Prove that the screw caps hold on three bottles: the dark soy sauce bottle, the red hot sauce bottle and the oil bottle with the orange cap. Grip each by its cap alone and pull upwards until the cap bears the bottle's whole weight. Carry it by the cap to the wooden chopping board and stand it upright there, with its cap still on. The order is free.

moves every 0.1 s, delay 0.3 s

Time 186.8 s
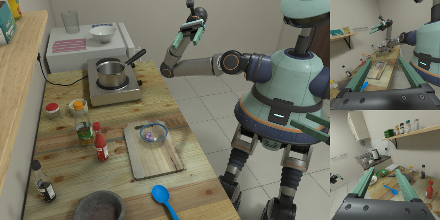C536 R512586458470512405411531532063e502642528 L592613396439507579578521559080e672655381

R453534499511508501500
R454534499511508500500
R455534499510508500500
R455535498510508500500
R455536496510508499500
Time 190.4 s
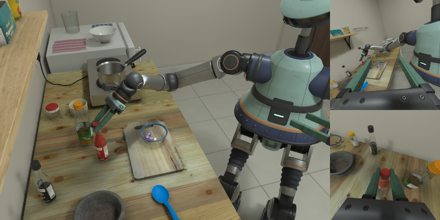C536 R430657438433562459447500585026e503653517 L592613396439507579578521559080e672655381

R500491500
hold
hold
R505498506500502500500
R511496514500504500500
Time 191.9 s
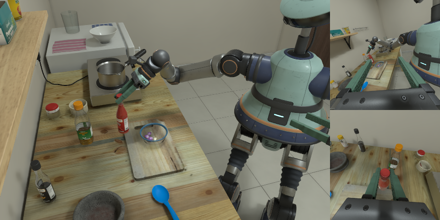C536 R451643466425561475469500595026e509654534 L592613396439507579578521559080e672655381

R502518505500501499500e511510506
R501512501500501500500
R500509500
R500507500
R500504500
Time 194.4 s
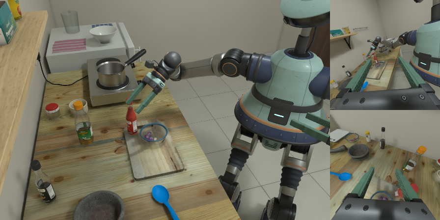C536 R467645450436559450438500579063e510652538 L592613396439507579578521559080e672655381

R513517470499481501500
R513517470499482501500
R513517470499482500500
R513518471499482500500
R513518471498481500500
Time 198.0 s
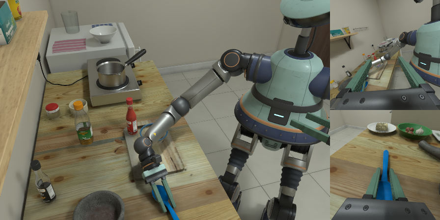C536 R502698379540553425412500453023e513668487 L592613396439507579578521559080e672655381

hold
R500500500500500500495
hold
R500500500500500500495
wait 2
R500493500
R499486500
R497482499500502499500
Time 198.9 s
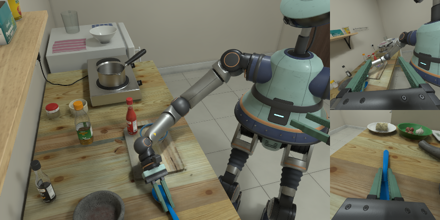C536 R502698379540553425412500453015e513668487 L592613396439507579578521559080e672655381

R494482497500504499500
R488481495501509497500
R481480493502513496500e497496499
R475481492501516495500
R473484492501517494500
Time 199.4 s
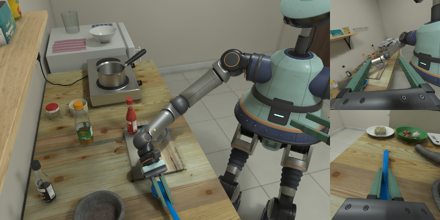C536 R500691378538553424410501456015e512666487 L592613396439507579578521559080e672655381

R471486494501517494500
R470489495501517495500
R468490496500518495500
R468492498500518494500
R467494499500517494500
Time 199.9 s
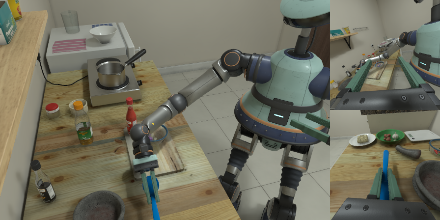C536 R488681375520552417402511483015e510663487 L592613396439507579578521559080e672655381

R466494500500517495500
R466496502499518495500
R465496504499518495500
R465497506499517495500
R465498506498517495500
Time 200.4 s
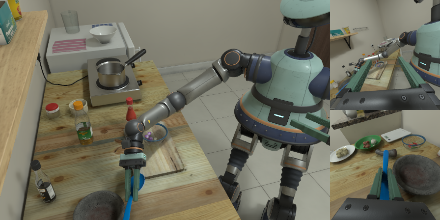C536 R470677373498550414404522515015e508660485 L592613396439507579578521559080e672655381

R465499508498518495500
R465500509498518495500
R465501511497518495500e501499493
R465501512497517495500
R465502513497518495500
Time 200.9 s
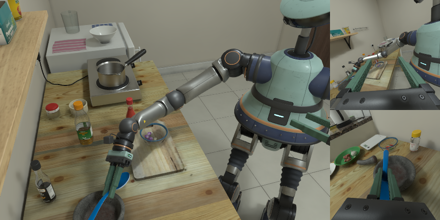C536 R451675376474549417416532544015e507657484 L592613396439507579578521559080e672655381

R466503514497518496500
R467504516497517496500
R468504517496517496500
R474505516497516497500
R480505513497513498500
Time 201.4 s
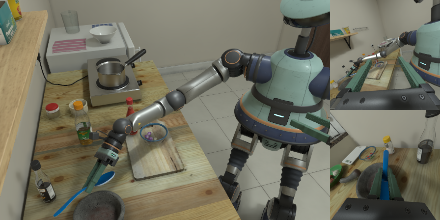C536 R431676383453547426438542566015e507655481 L592613396439507579578521559080e672655381

R486504509498509498500
R492503506499506499500
hold
R499500501500501500500
hold
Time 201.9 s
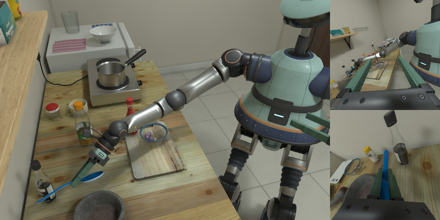C536 R418678390438546437459550576015e507653478 L592613396439507579578521559080e672655381

hold
R500503500
R500506500
R500511500500501500500
R500514501500502500500
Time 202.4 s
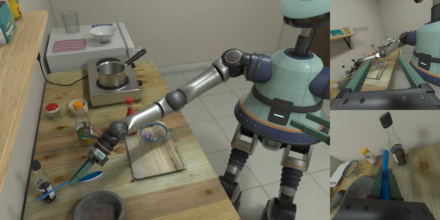C536 R417678391436546438461550577015e508653477 L592613396439507579578521559080e672655381

R500517501500502500500
R499518501500502500500
R499518500
R500517500500502499500
R500515501
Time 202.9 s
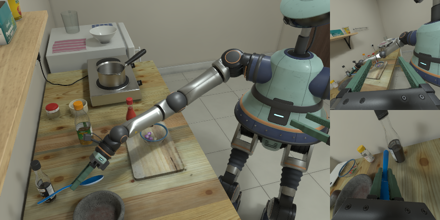C536 R417684391435546439462550578015e509654476 L592613396439507579578521559080e672655381

R500512501500501500500
R499507501500502500500
R498504501501503500500
R497502502501505500500
R497501503500507500500
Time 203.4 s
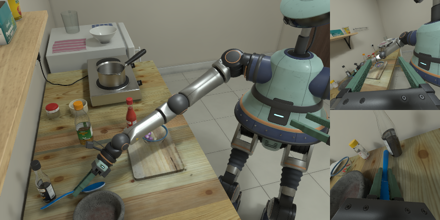C536 R417692391434546441465550579015e510654473 L592613396439507579578521559080e672655381

R497499504500508500500e499497500
R496498506500509500500e495493502
R495498507500509500500e494490502
R496500508500509500500e495490501
R495500510500510500500e497491499
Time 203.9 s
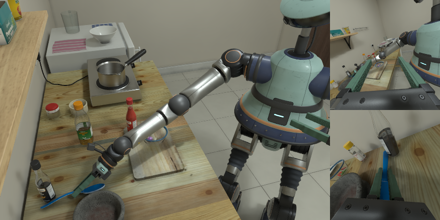C536 R416693392428546448473550582015e511653471 L592613396439507579578521559080e672655381

R496500510500509500504e498492497
R497500510500509500500e499494497
R497500510500509500504e500495496
R498501510501509500504e501497496
R498501510500509500504e501498496
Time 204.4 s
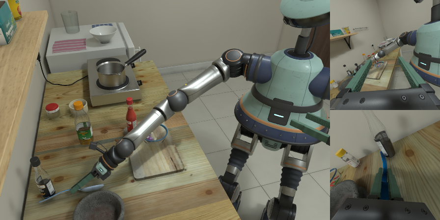C536 R414693396421546460486550585013e509649471 L592613396439507579578521559080e672655381

R498501512500509500500
R497502513501509500504
R498502514501509501500
R498502514501509501504
R498503515501509501500
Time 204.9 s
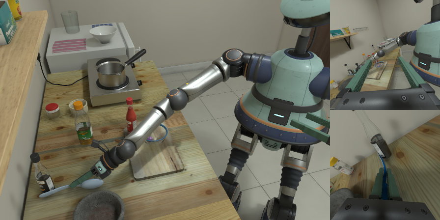C536 R412693402416547473500551586010e509647470 L592613396439507579578521559080e672655381

R499504514501508501504
R499504515501508501500
R499504516501509500504e501497497
R500500514500509500504e501495497
R501499515500509500500e500497498
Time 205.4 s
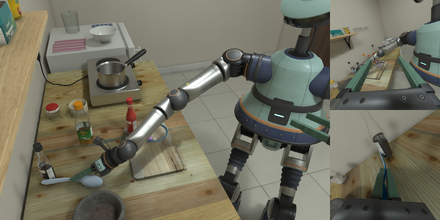C536 R411692408413547486513551585007e509646469 L592613396439507579578521559080e672655381

R500500515500508500500e499498499
R500500514501507500500
R501500513501507500500
R501500510500506500500
R500501507500504500500
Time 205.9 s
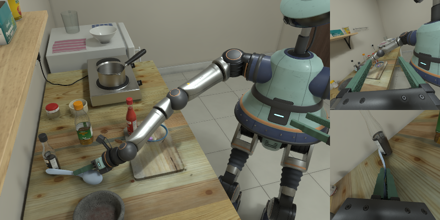C536 R411693417411546500526550582005e509645468 L592613396439507579578521559080e672655381

R500501505
R501500502500501500500
R500500501
hold
hold
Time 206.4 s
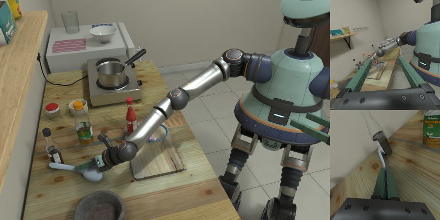C536 R411693422412546508533550580005e509645468 L592613396439507579578521559080e672655381

R500495497501498500500e496493501
R500490494502496500500
R500482489504491500500
R500478485507487500500e488481515
R502476483508485500500e489478516
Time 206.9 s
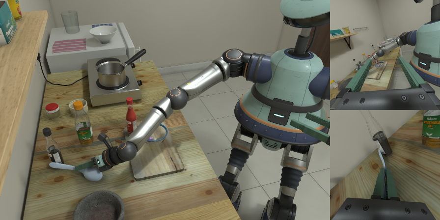C536 R411692421412546508533549581005e508644468 L592613396439507579578521559080e672655381

R505477482508483501500e488481517
R507480481509482501500
R509483481509483502500
R511485481508483502500
R513487481508483503500
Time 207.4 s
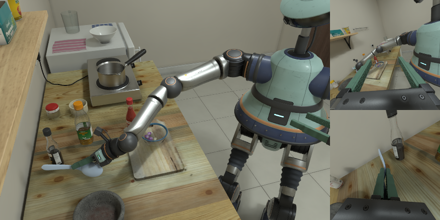C536 R412682414411545493512539591005e502634476 L592613396439507579578521559080e672655381

R514489482508483504500
R516491482509482504500
R518492482508482504500
R519493482508483504500
R520495483508483505500
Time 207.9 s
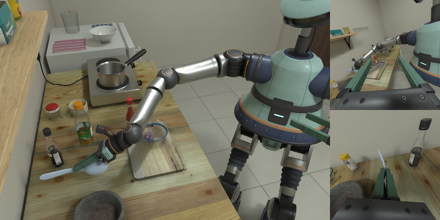C536 R419674404414544473481522596005e499629483 L592613396439507579578521559080e672655381

R522496483508483505500
R523498484507483505500e498493507
R524499484507483506500e499496508
R525499485506483506500
R526501486506483506500
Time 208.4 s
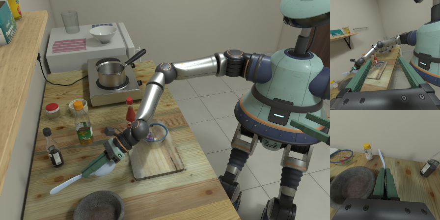C536 R430672395423543453450505586005e498626488 L592613396439507579578521559080e672655381

R527501485506483507500
R528502485506483507500
R528503487506483507500
R529504488505482508500
R530505489504483508500e499507505
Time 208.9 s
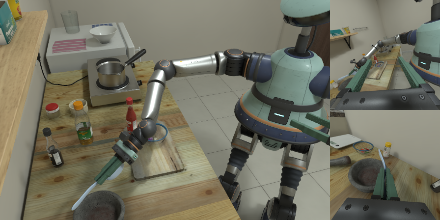C536 R444672387436541435426487566005e497625492 L592613396439507579578521559080e672654382

R530506489504483508500e500513508
R530506490504483508500e500516508
R530506492504483509500e500513506
R531508492503483509500e501515506
R531508492503483509500e501511503
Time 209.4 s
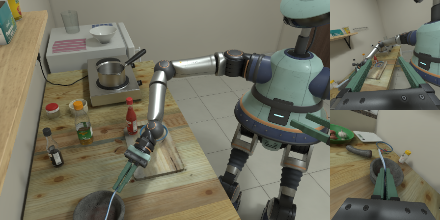C536 R461675380453540421412470537005e497628495 L592613396439507579578521559080e672655381

R530509494502483509500e501509502
R531510494502483509500e501508502
R531511495502483509500e501508501
R530512496501483509500e501507499
R527513498500484508500e502509501
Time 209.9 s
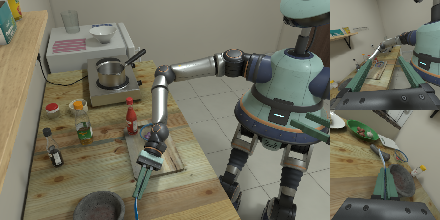C536 R478679377474539412412454506005e497634498 L592613396439507579578521559080e672655381

R525513499500485508500e502508500
R521511499500488507500e501505498
R517510499500490505500e501504498
R511512500500493503500
R506514500500497502500
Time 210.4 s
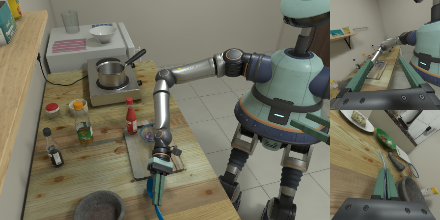C536 R493685375495537407423440480005e498639498 L592613396439507579578521559080e672655381

R502512500500499501500
R500509501
R500505500
hold
R500500500
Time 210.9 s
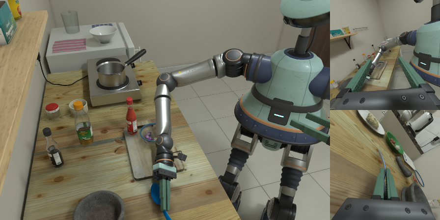C536 R499692375503537407429436472005e499643497 L592613396439507579578521559080e672655381

hold
hold
R500502500
R500504500500500500525
hold
hold
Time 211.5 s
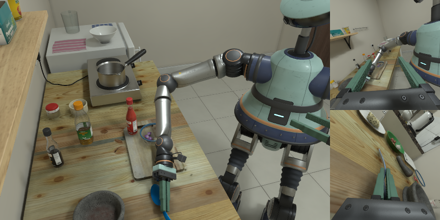C536 R499693375503537407429436472005e499644497 L592613396439507579578521559080e672655381

hold
hold
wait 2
R501499503
R503498506
R505496510
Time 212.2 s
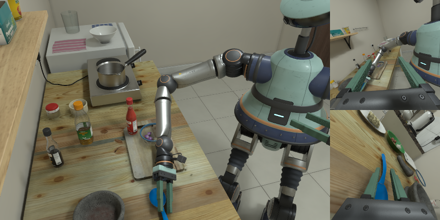C536 R499694375503537407429436472030e499645497 L592613396439507579578521559080e672655381

R508493514
R509489519e499499523
R509484521501500500500e500499527
R507481519
R505479515
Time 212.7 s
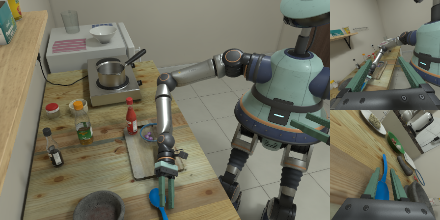C536 R501692379503537407429436472030e499644502 L592613396439507579578521559080e672655381

R502483509
R501488504
R500495502
hold
hold
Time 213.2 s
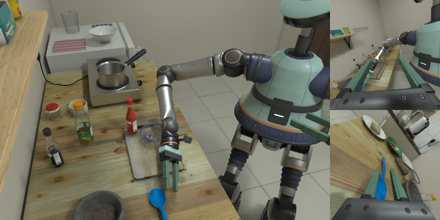C536 R504682388503538407429436472030e498641512 L592613396439507579578521559080e672655381

hold
R494495499500502499533
R486490499500506498500
R475484499501511496500
R467479500502514494500
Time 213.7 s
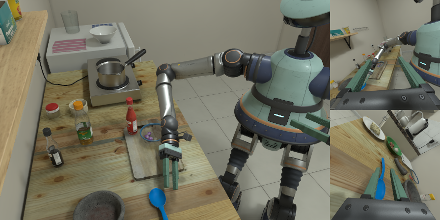C536 R504681389502538407428436472030e498640513 L592613396439507579578521559080e672655381

R462476501501515493500
R461477503500516492500
R460477505500517492500
R460478507500517493500
R460478509500517493500
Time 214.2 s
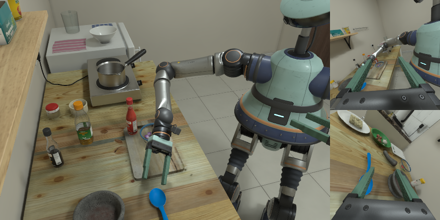C536 R488671388485540410418444489063e498638513 L592613396439507579578521559080e672655381

R461480510499516493500
R460481512498516493500
R460482514498517493500
R460483516498517493500
R461485518497517493500e499494499
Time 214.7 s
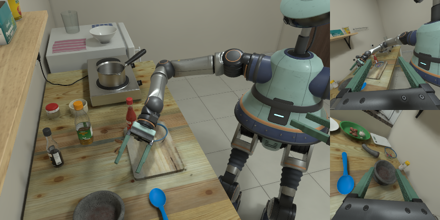C536 R466659392464543417412456516063e497636513 L592613396439507579578521559080e672655381

R461486520496517493500e499493500
R461488522497516494500
R462490524496516494500
R462491525495517494500
R463494527496517495500
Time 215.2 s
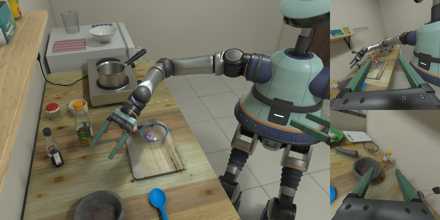C536 R444650402445545429416470546063e497633512 L592613396439507579578521559080e672655381

R464495528495517495500
R465497530495517495500
R465498531495517496500
R466500531494516496500
R467503531494516496500
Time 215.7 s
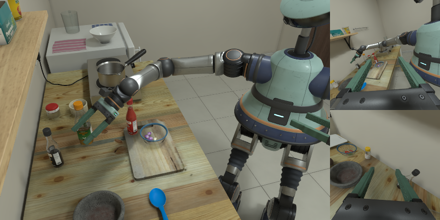C536 R423646416431546445432483572063e497632512 L592613396439507579578521559080e672655381

R469506529494516497500
R471508525494515498500
R478508515496511498500
R486506507498506499500
R494502502499503500500
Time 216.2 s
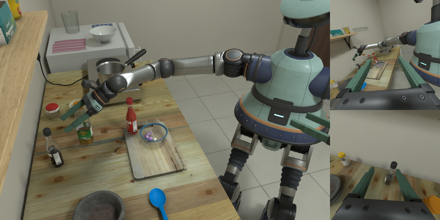C536 R405647432420546462456497590063e497632511 L592613396439507579578521559080e672655381

hold
R500500500
hold
R499501499
R494504499
R487507498500501500500
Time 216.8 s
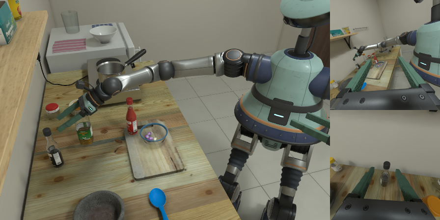C536 R400649435417546468464500593063e496633507 L592613396439507579578521559080e672655381

R480512495
R476514493500502500500
R478514494
R483511494500501500460
R488508496500500500460
